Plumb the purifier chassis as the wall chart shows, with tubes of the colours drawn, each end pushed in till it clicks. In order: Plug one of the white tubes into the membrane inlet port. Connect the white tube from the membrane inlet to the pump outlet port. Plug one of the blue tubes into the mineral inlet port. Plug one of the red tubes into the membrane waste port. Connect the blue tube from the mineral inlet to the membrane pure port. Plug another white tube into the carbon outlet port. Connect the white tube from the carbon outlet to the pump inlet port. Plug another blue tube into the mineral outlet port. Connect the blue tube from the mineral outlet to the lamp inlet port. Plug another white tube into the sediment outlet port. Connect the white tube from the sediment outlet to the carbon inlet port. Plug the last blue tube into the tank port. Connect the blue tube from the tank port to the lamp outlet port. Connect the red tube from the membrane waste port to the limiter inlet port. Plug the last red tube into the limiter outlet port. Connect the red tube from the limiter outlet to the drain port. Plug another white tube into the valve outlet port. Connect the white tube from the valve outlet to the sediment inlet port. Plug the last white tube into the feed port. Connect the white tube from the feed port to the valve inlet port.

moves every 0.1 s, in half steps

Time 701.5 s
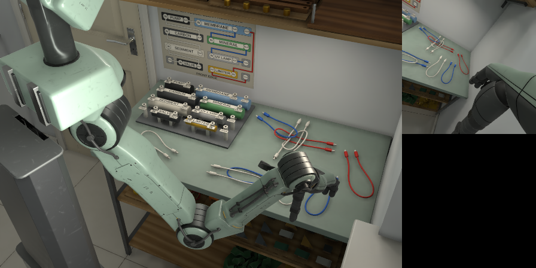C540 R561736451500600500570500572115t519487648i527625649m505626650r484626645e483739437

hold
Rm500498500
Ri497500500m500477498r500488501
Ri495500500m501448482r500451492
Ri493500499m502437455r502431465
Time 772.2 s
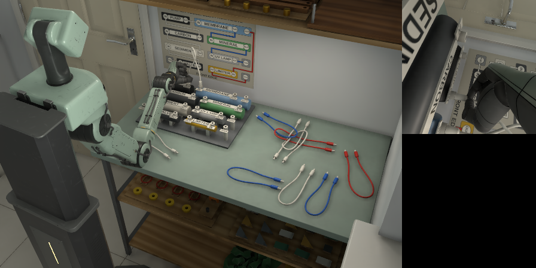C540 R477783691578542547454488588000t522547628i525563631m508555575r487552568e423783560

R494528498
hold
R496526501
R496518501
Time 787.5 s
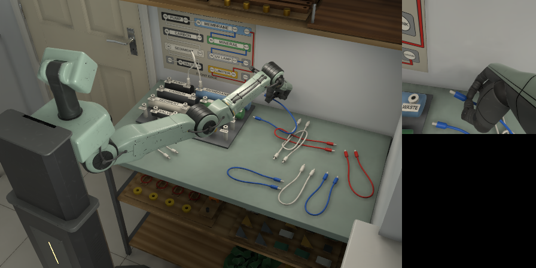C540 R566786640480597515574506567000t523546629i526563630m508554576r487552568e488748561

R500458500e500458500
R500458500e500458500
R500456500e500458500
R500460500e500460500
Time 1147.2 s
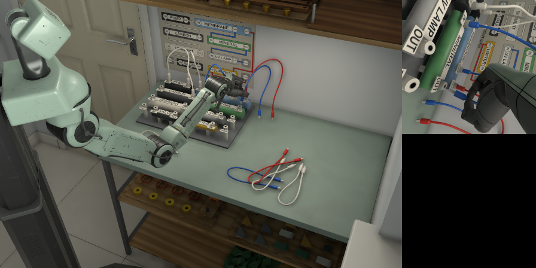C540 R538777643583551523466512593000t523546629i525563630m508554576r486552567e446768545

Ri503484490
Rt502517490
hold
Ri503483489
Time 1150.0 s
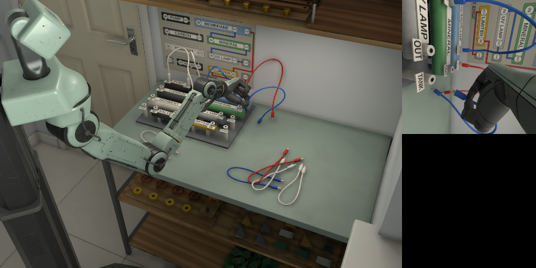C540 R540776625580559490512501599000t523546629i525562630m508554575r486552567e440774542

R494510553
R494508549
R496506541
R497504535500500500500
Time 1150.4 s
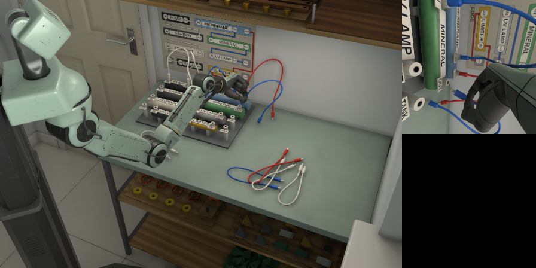C540 R539778635580559489513501599000t523547629i525562630m508554576r486552567e441770548

R498502525
R499502516t502520488i504482488m500500499
R499500510t501516491i503485491m500501498r500500499
Rt501512493i502489493
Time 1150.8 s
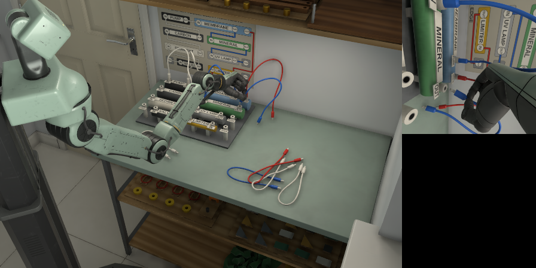C540 R539778638580559489513501599000t523546629i525562631m508555574r486552566e441768550

Rt501512494i502489494
Rm500499501r500500501
Ri501489493
hold
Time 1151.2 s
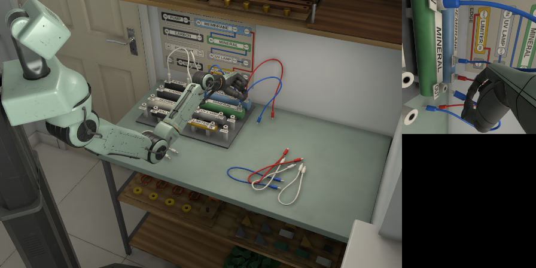C540 R539778638580559489513500599000t523546629i526562631m508554575r486552567e441768550

hold
Rt501513493
Ri502488493
Rt501514492i503487492r500499500
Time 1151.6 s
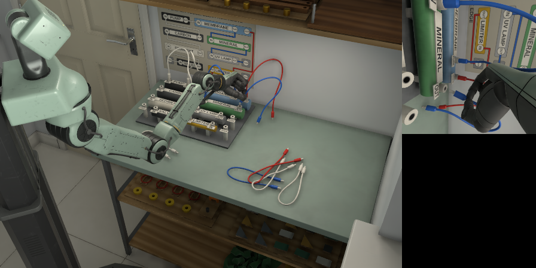C540 R539778638580559489513500599000t523546629i526562631m508554575r486552567e441768550

hold
Rt501515491i502487491m500500501
Ri503486491
Rt501516491
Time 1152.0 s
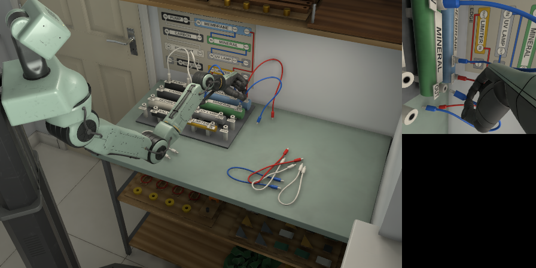C540 R539778638580559489513500599000t523546629i525562631m508554576r486552567e441768550

hold
Rt501517490i503485490
Rt502517490
Ri503484490
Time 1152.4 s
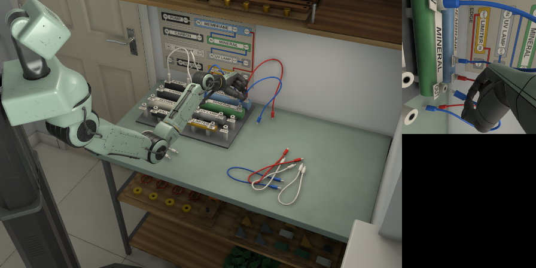C540 R539778638580559489513500599000t523546629i525562631m508554576r486552567e441768550

Rt502518489i504484489
hold
Rt502519489i504483489
hold
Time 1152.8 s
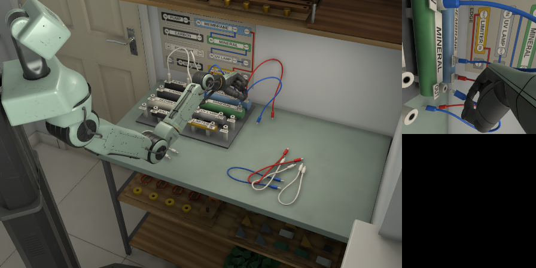C540 R539778638580559489513500599000t523546629i525562631m508554576r486552567e441768550

Rt502520488i504483488
hold
Ri504482488
Ri504482487
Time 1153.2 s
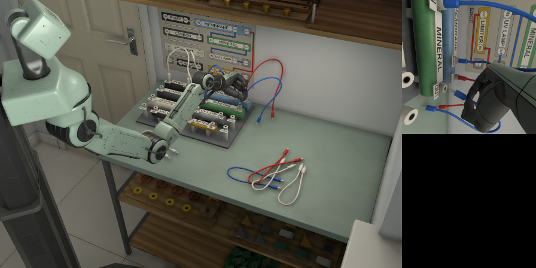C540 R539778638580559489513500599000t523546629i525562631m508554576r486552567e441768550

Rt502521487i504481487
hold
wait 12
Ri504480486
Rt502522486
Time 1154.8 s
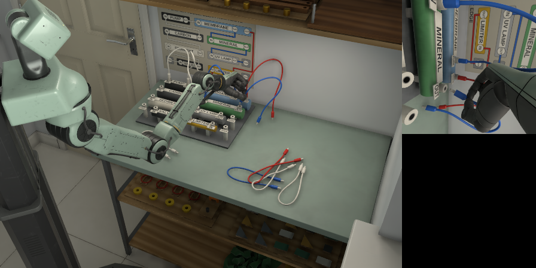C540 R539778638580559489513500599000t523547629i525562631m508554576r486552567e441768550

Rt503522486
hold
hold
hold
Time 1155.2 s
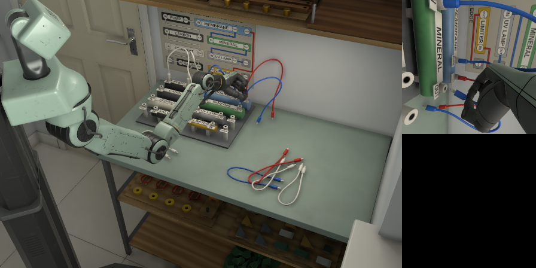C540 R539778638580559489513500599000t523547629i525562631m508554576r486552567e441768550

hold
Rt502518489i504484489m500500499r500501500
Rt501514492i502487492m500501498r500501499
Rt501512494i503489494m500500499
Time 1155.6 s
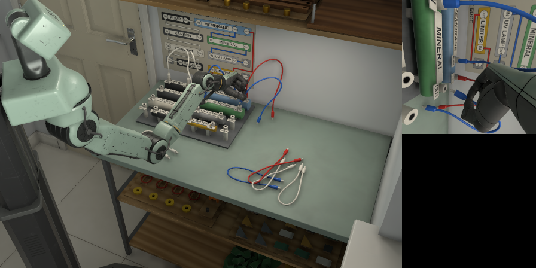C540 R539778638580559489513500599000t523546629i525562631m508554575r486552567e441768550

Rt501512493i502489493
Rt501513493r500499501
Ri503488493m500500501
Ri502488492
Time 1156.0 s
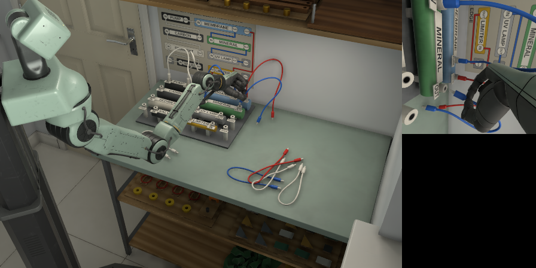C540 R539778638580559489513500599000t523546629i526562631m508554575r486552567e441768550

Rt501514492i502487492
hold
Rt501515491i503486491
hold
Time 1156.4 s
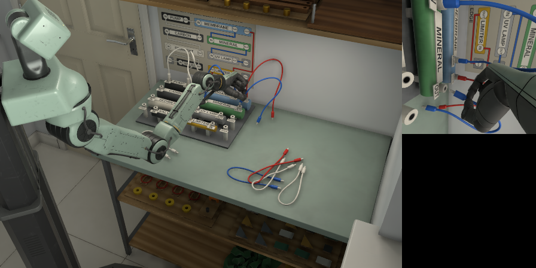C540 R539778638580559489513500599000t523546629i526562631m508554575r486552567e441768550

Rt501516491
hold
Ri503485490
Rt501517490
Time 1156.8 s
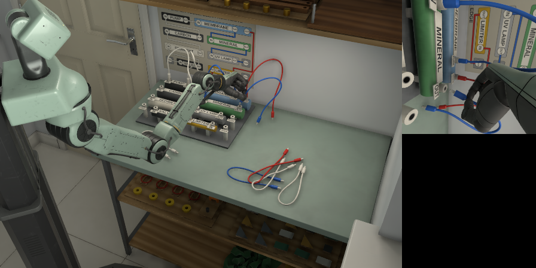C540 R539778638580559489513500599000t523546629i525562631m508554575r486552567e441768550

Rt502517490
Rt502518489i503484489
hold
Rt502519489i504483489
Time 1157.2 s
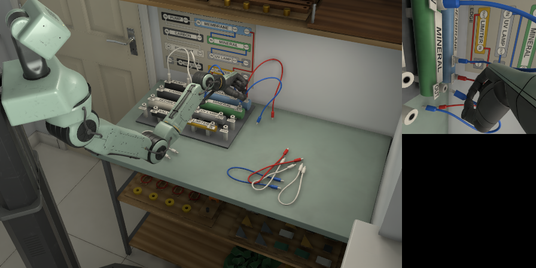C540 R539778638580559489513500599000t523546629i526562631m508554575r486552567e441768550

Ri503483488
hold
Rt502519488
hold
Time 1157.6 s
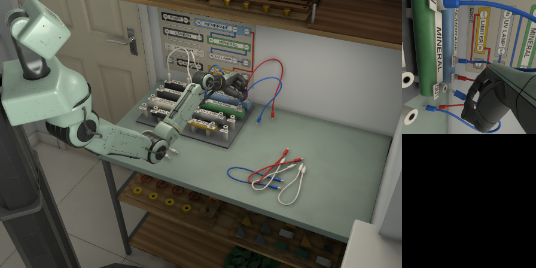C540 R539778638580559489513500599000t523547629i526562631m508554575r486552567e441768550

hold
Rt502516490i503485490
Rt501512493i502489493m500500499r500501499
hold
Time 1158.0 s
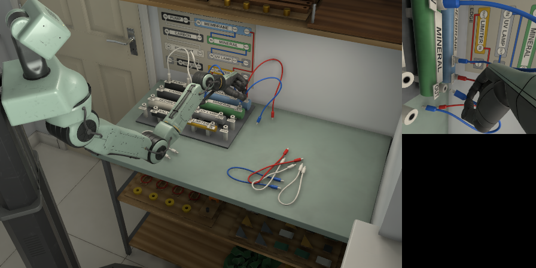C540 R539778638580559489513500599000t523546629i525562631m508554575r486552567e441768550

hold
Rt501513493i503488493m500500501r500500501
Rt501514492
Ri503487492
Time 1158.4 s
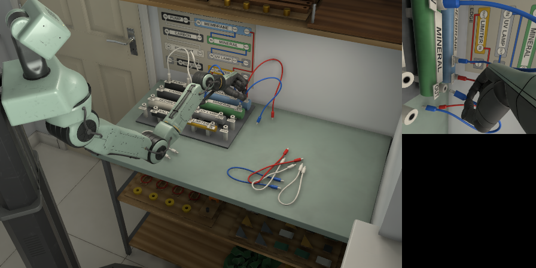C540 R539778638580559489513500599000t523546629i525562631m508554575r486552567e441768550

R496506501t501515492
R490512503i503486491
R490512503t501516491
R495508502i503485491
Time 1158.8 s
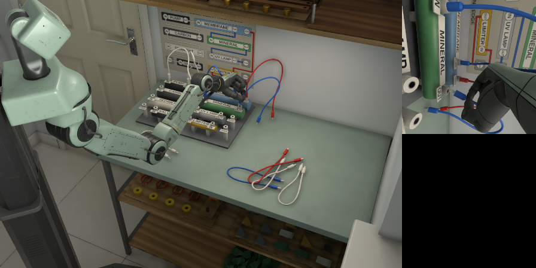C540 R537780639580559489513500599000t523546629i525562631m508554576r486552567e440769550

R502506501i503485490
R506504500t502517490i503484490
R509502499t502518490
R509502499t502518489i503484489
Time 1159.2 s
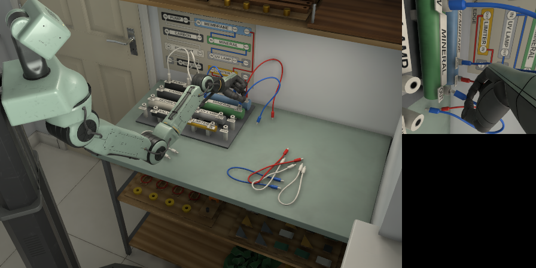C540 R538781639580559489513500599000t523546629i526562631m508554576r486552567e441769550

R506504500i504483489
R506504500t502519489
R504502499i504483488
R504502499t502520488i504482488
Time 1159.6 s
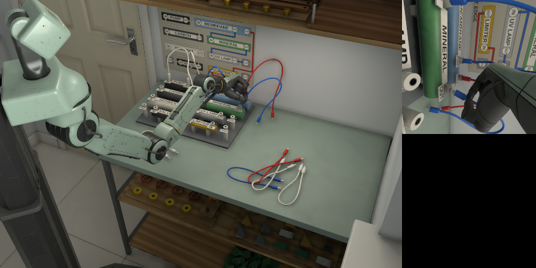C540 R540782639580559489513500599000t523546629i525562631m508554576r486552567e441768550

hold
R500502500i504481487
R498502499t502521487
hold
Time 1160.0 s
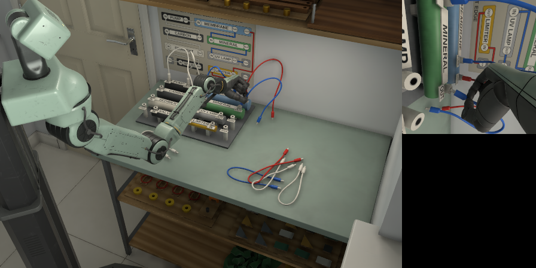C540 R540782638580559489513501599000t523547629i525562631m508554576r486552567e441768550

Ri504480486
hold
Rt502517490i503484490m500500499r500500499
Rt501513493i502488493m500500498r500500498
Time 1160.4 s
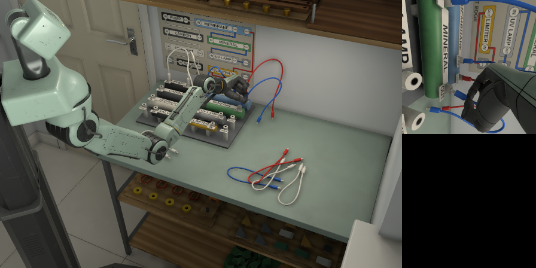C540 R540782638580559489513501599000t523547629i525562631m508554575r486552567e441768550

Rt501512493i502489493m500500499r500500499
hold
Rm500500501r500500501
hold
